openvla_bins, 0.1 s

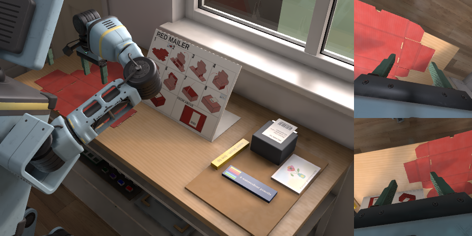R -290 -151 1405, -1 76 65, -78 -41 47, 81. L -555 -246 1634, 0 77 64, -84 -35 42, 82. Base. Camera 1009, 0 -77 -64

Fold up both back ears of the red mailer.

135 129 142 128 128 128 143 133 124 138 128 131 128 144 128 128 128
